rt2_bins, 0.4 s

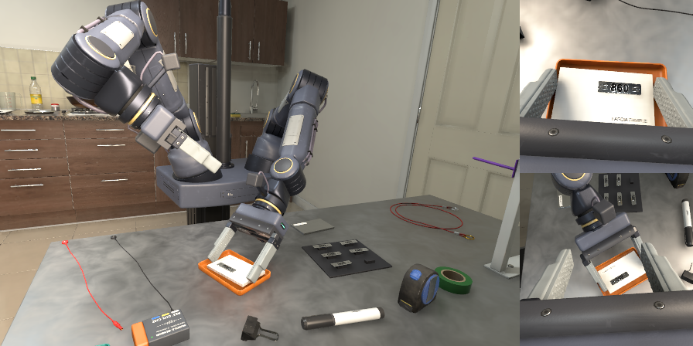R 523 -317 225, 16 76 -63, 98 -21 -1, 70. L 558 -281 23, 23 -74 -64, -97 -24 -7, 99. Camera 1005 -535 342, -80 55 -26, 56 83 4

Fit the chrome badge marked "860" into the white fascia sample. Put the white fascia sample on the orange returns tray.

0 128 128 128 128 128 128 93 128 128 128 128 128 128 0
